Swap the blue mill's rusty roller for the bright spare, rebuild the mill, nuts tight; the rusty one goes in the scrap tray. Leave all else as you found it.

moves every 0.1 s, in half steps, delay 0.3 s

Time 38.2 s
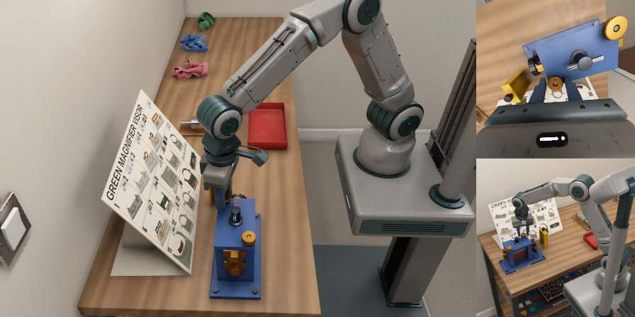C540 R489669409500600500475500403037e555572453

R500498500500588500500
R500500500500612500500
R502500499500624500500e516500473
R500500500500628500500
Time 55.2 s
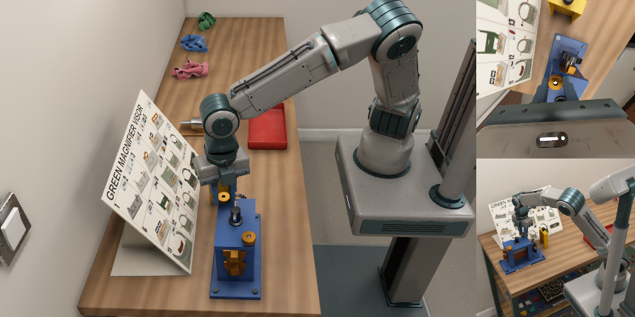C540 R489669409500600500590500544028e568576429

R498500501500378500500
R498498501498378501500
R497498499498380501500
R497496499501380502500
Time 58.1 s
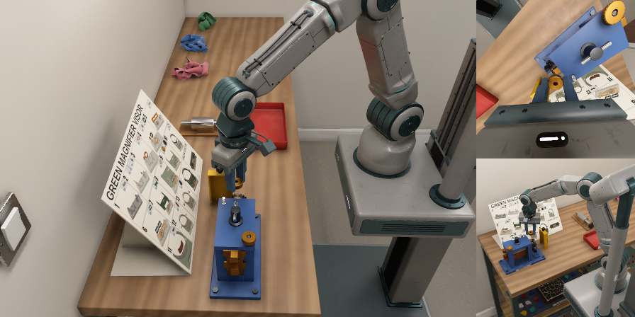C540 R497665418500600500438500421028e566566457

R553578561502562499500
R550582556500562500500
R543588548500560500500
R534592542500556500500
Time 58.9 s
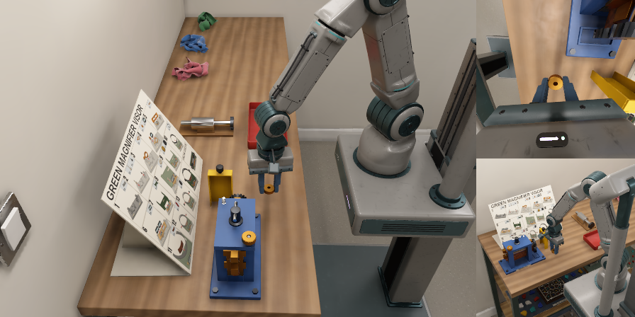C540 R518696442500600500400500494028e567565459

R500512500
hold
hold
R500504500500500500514
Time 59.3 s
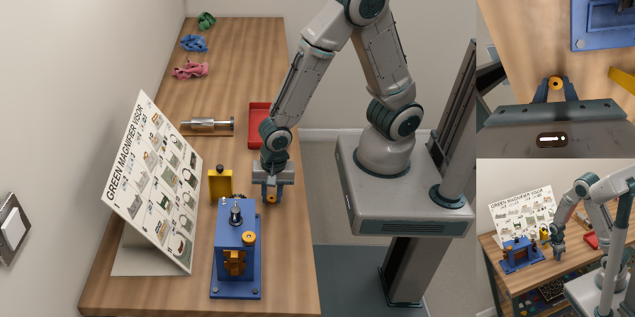C540 R520706444500600500400500504028e559570456

hold
hold
hold
R500496500
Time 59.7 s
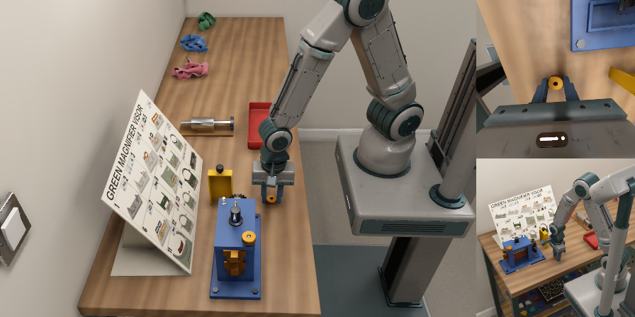C540 R520707444500600500400500504042e559570456

R500478500
R499456498500502500500
R497430488500514500500e562472503
R494416473500534500497e569472501
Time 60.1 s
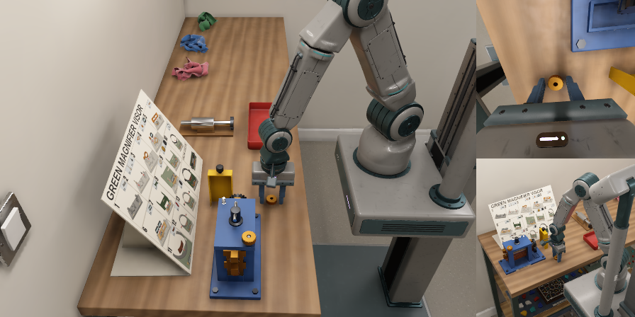C540 R520707444500600500400500504042e559570456

R490414454500562500500
R486422449500584500500
R483432444499598498500
R484438441499602498500
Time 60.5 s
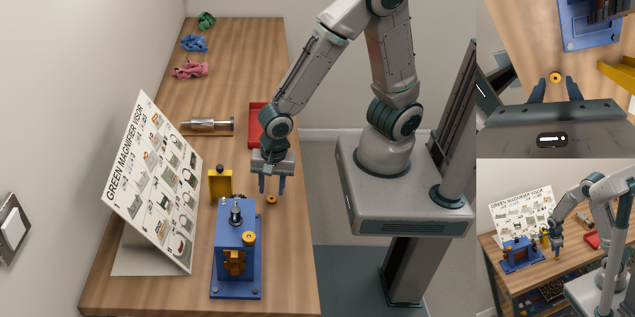C540 R519695442500600500401500514041e569565457

R484442439499602498500
R484442439502600499500
R483444437500602500500
R482448435500602500500
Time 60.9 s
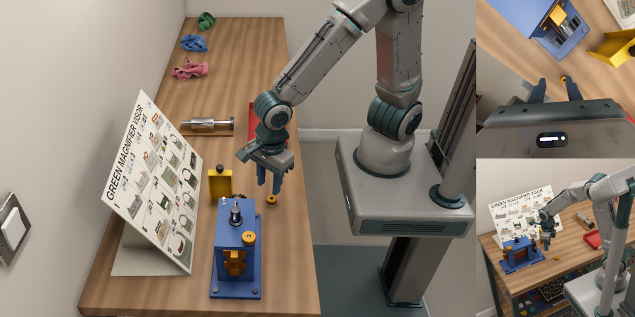C540 R516679430500600500434500576039e577563456

R483450433499602498500
R482450431499602498500
R482452431500602500500e500510460
R482456431500602500500e501514454
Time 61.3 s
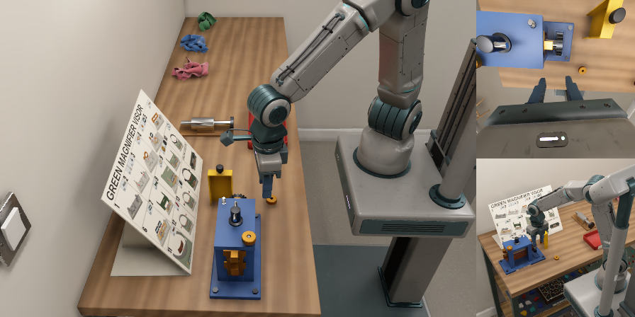C540 R513669419500600500490500599039e579563452

R481460426500600500500
R479462426500600500500
R476468422500600500500
R478478421498596501500
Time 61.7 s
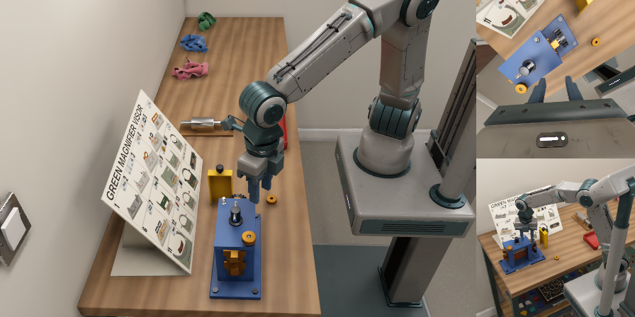C540 R509659403500600500563500578039e579565445

R482500428498574501500
R485518443500550500500
R490528466500526500500
R495526484
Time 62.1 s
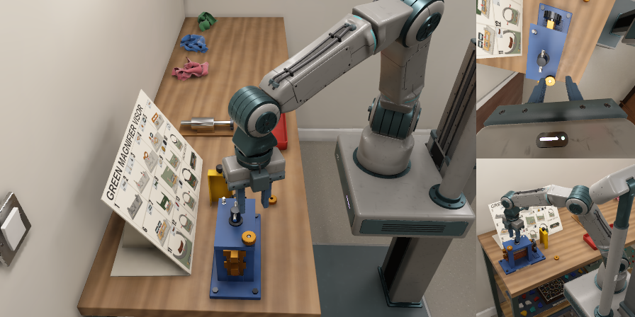C540 R505653389500600500596500529039e577570434

R501514497498502501500
R501504502
hold
hold
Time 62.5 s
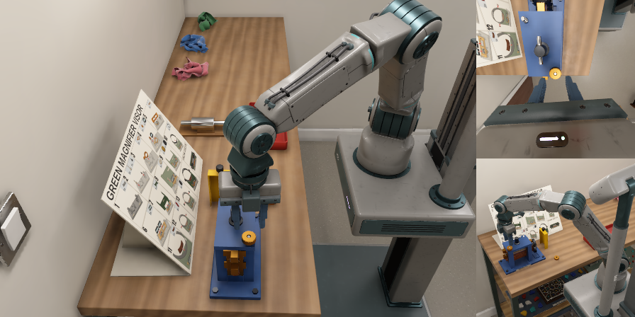C540 R503658381500600501600500506039e575575426

hold
R500514500
R498530501
R498544501
R497546499
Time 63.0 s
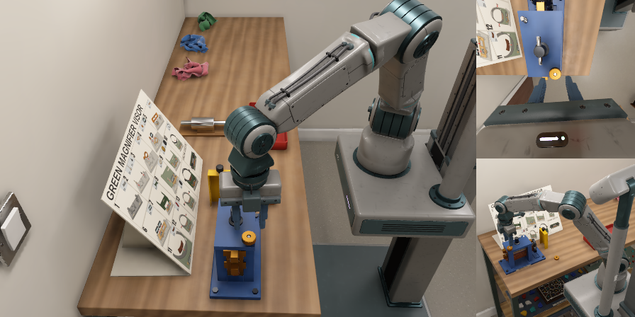C540 R503658381500600500600500506039e575575426

R500542500
R500532500
R500518500
hold
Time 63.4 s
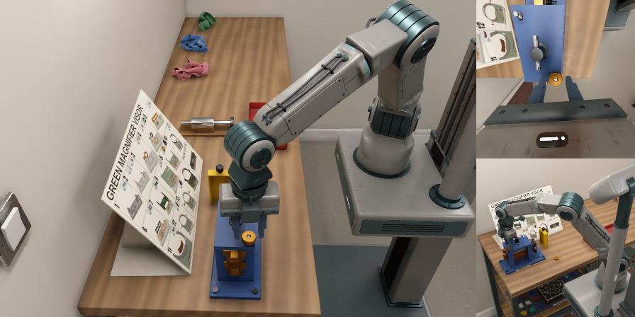C540 R503667381500600500600500506039e574576425

hold
R500498500500500500461
hold
hold
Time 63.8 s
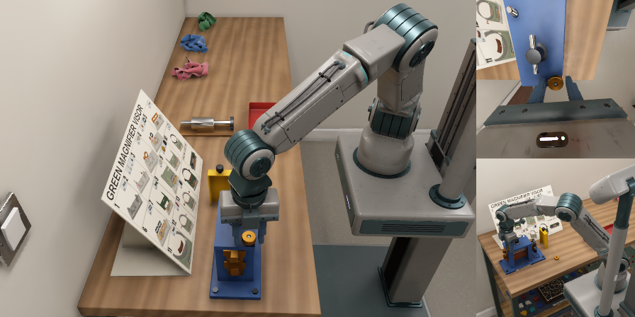C540 R503670381500600500600500506039e573577423

hold
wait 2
R500500500500474500500
R500500500500444500500
R500500500500410500500
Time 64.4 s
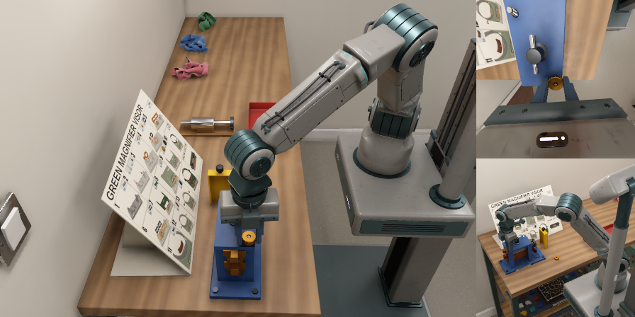C540 R503670381500600500600500506029e573577423

R500498500500388500500e485494517
R500498500500374500500
R500498500500372500500
R498498501500372500500
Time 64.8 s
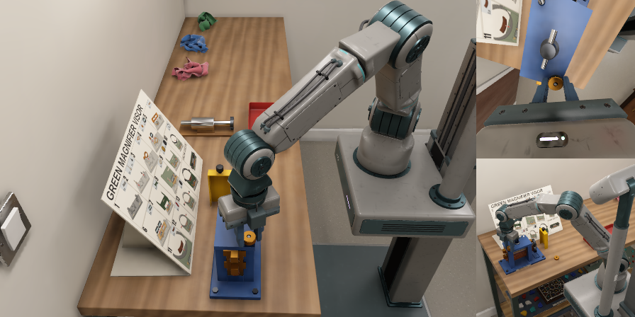C540 R503670381500600500588500547029e571577425

R498498501500372500500
R498498501500370500500
R498498501500372500500
R499498498500372500500
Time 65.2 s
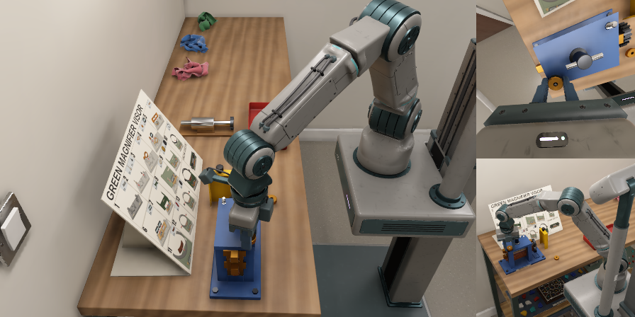C540 R503670381500600500520500598029e567576430

R499498498500372500500
R499498498500372500500
R499498498500372500500
R499498498500372500500
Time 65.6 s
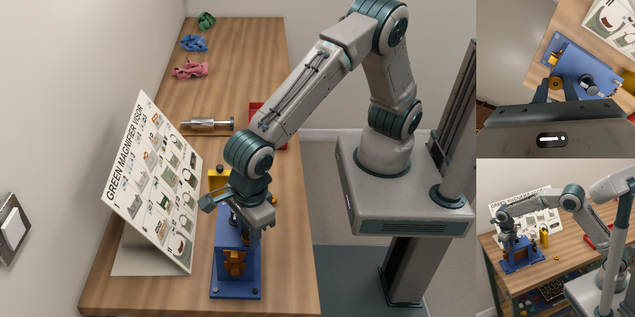C540 R503670381500600500437500577029e563575434

R499498498500370500500e485502517
R499498498500372500500
R499498498500372500500
R500500500500372500500
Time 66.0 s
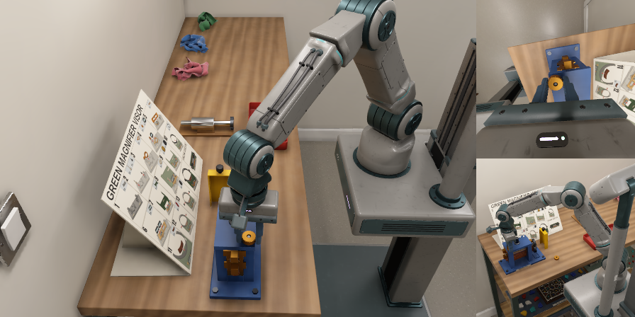C540 R503670381500600500400500501029e559575439

R500500500500370500500
R500500500500372500500
R500500500500376500500
R500500500500394500500
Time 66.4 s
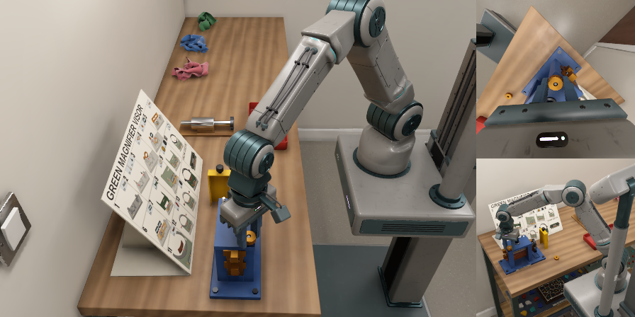C540 R503670381500600501436500423029e555576442

R500500500500418500510
R500500500500454500508
R502500499499486498500
R501500502500524500500
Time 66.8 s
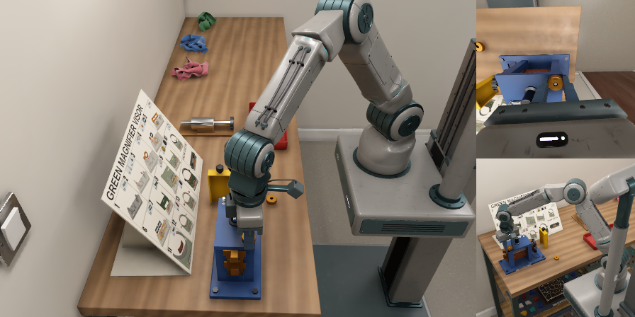C540 R503670381500600500510500401034e551577447

R501500502500556500500
R500498500500590500500
R500498500500612500500e524492475
R500500500500624500500
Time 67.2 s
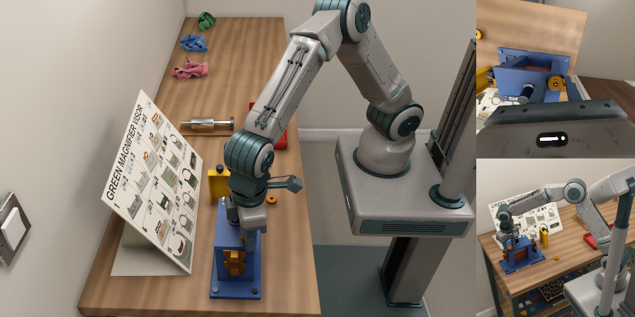C540 R503670381500600500518500402037e550577448

R502500499500628500500
R500500500500628500500
R500498500500628500500
R500498500500628500500
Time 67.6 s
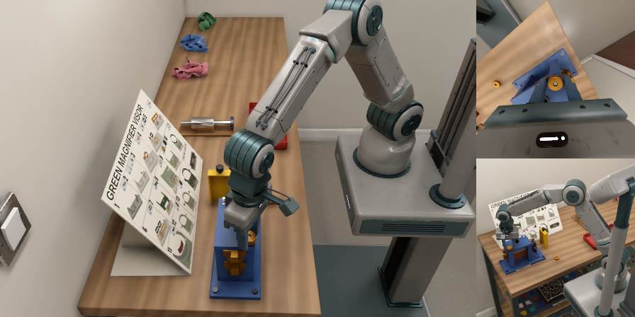C540 R503670381500600500440500420037e554576444

R500500500500628500500
R500500500500626500500
R501500502500626500500
R501500502500628500500
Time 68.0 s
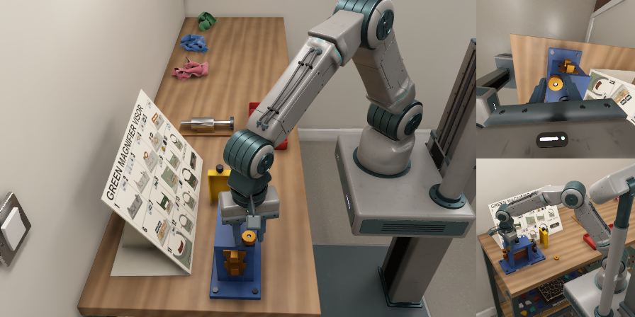C540 R503670381500600500400500495037e558575440

R500500500500628500500
R502500499500628500500e523502473
R502500499500628500500
R500500500500628500500
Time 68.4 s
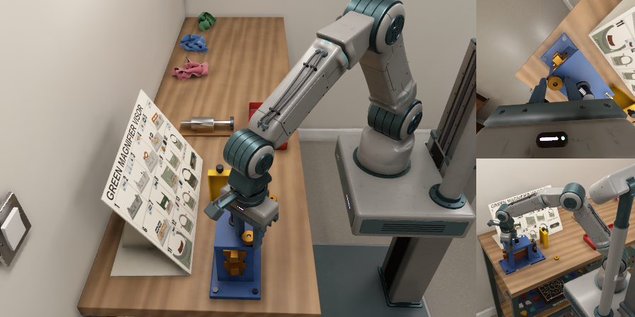C540 R503670381500600500433500574037e562575436

R498500501500628500500
R500500500500626500500
R503500501500626500500
R501500502500628500500
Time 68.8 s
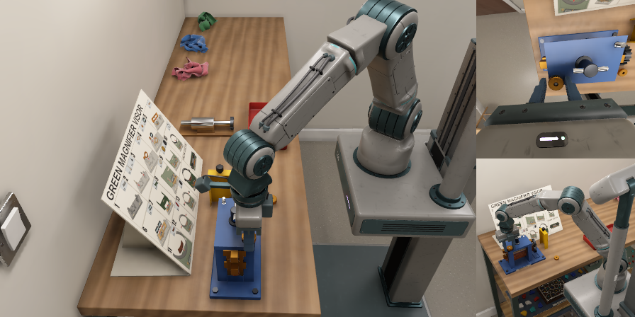C540 R503670381500600500514500599037e566575431

R500500500500628500500
R500500500500628500500e524510470
R500500500500628500500
R500500500500628500500
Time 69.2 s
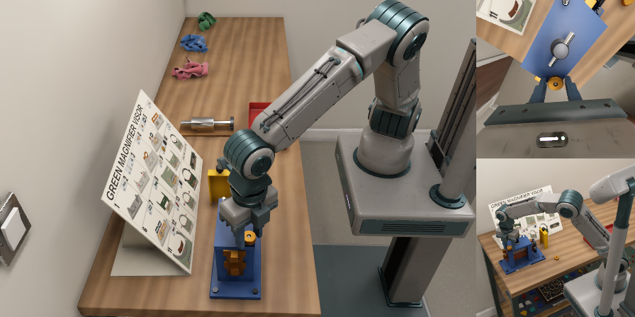C540 R503670381500600500585499552037e570576427

R500500500500624500500
R500500500500604500500
R500500500500580500463
R500500500500546500500
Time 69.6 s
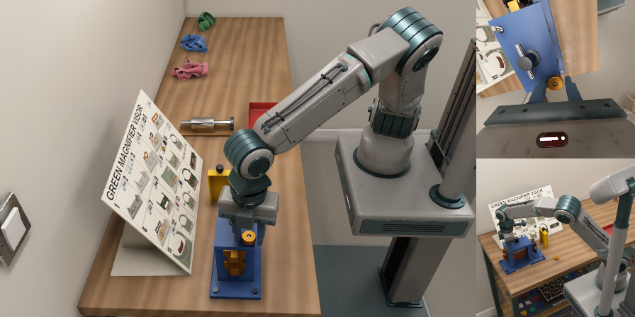C540 R503670381501600500595500468037e574578421

hold
hold
hold
hold
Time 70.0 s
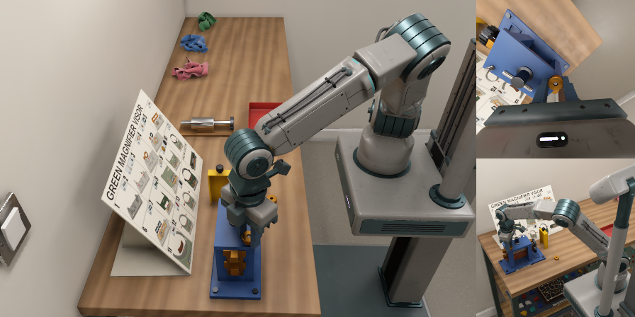C540 R503670381500600500569500428028e577580418

R502500499500474500500
R500500500500444500500
R501500502500410500500
R501500502500388500500
R501500502500376500500
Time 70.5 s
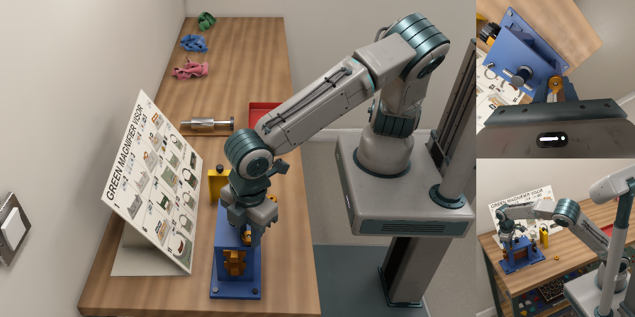C540 R503670381500600500576500435028e576580418

R500500500500374500500
R500500500500374500500
R500500500498376501500e485492521
R500500500498376501500
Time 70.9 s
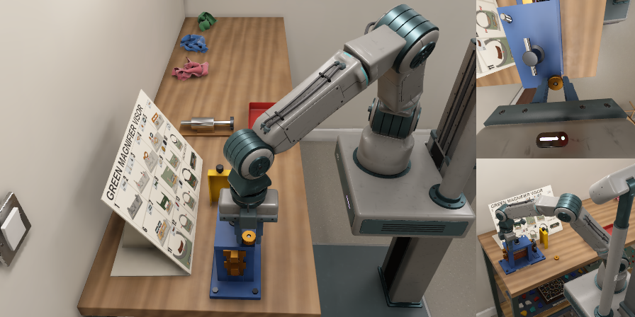C540 R503670381500600500600500506028e573578423

R500500500500374500500
R500500500500374500500
R500500500498374501500
R500500500500374500500
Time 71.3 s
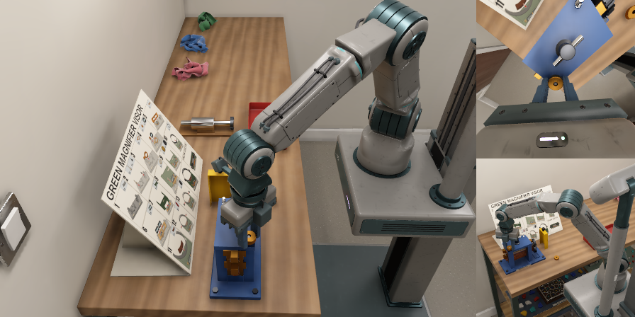C540 R503670381500600500561499579028e570576427

R499500498500374500500
R499500498500374500500
R499500498500374500500
R499500498500374500500
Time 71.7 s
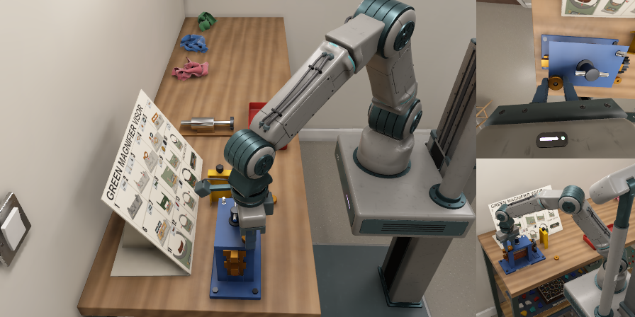C540 R503670381500600500478500598028e566575432

R499500498500376500500
R499500498500376500500
R499500498500374500500e484502515
R499500498500374500500
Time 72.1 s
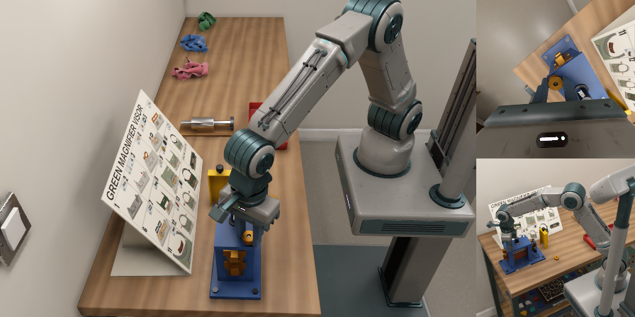C540 R503670381500600500412500547028e562575436

R499500498500374500500
R500500500500374500500
R500500500500374500500
R500500500500374500500
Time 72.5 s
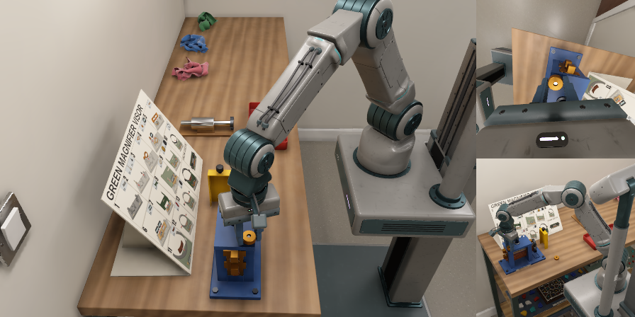C540 R503670381500600500403500474028e558575440

R500500500500378500500
R500500500500396500500
R500500500500422500510
R500500500500456500509
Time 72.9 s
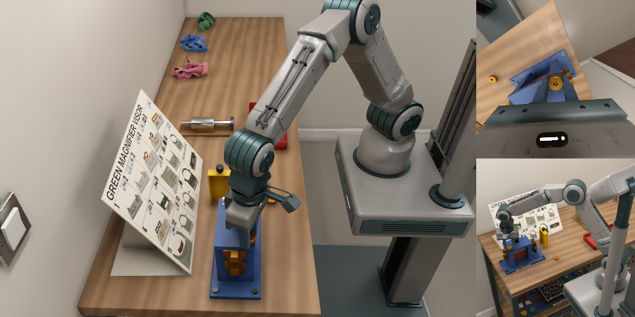C540 R503669381500600500468500405028e554576445

R500500500500482500500
hold
R501500502500504500500
R501500502500528500500
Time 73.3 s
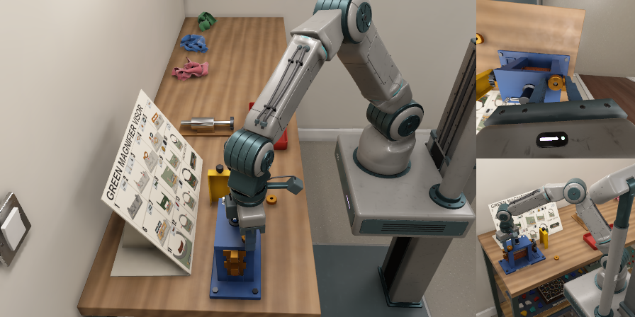C540 R503669381500600500514500401037e550577447

R500500500500556500500
R500498500500590500500
R500500500500612500500e524494475
R500500500500624500500
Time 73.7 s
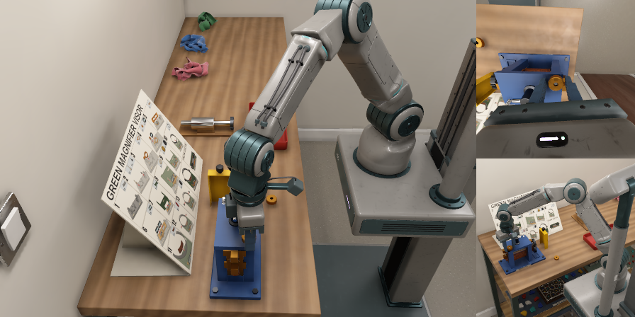C540 R503670381500600500508500400037e551577447

R502500499500628500500
R500498500500628500500
R501498502500628500500
R500500500500628500500
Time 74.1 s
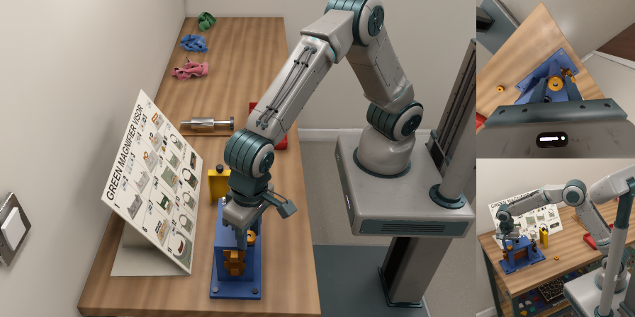C540 R503670381500600500433500426037e555576443

R500500500500628500500
R500500500500628500500
R500500500499626498500
R500500500499626498500
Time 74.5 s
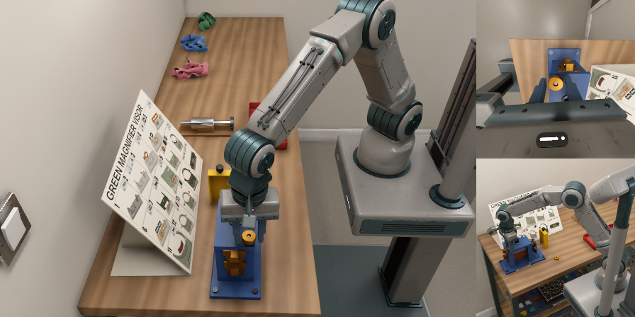C540 R503669381500600500400500505037e559575439

R498500501500628500500e522502474
R501500502500628500500
R503500501500628500500
R501500502500628500500
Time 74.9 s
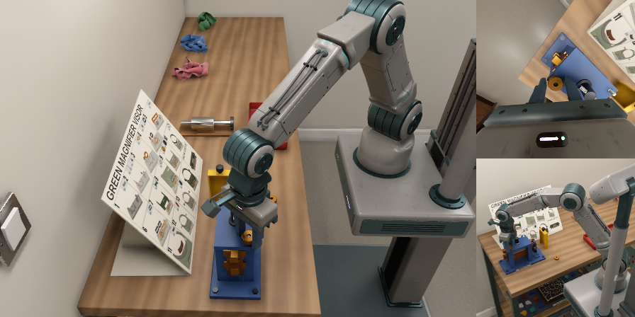C540 R503669381500600500431500573037e562575436

R500500500500628500500
R500500500500626500500
R500500500499626498500
R500500500499628498500e522508472
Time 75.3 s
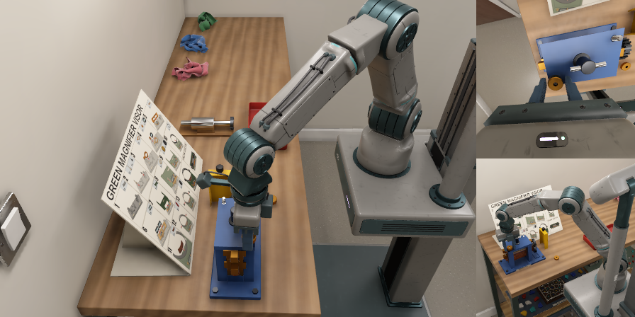C540 R503669381500600500513500599037e567575431

R500500500500628500500
R502500499502628499500
R500500500500628500500
R498500501500628500500
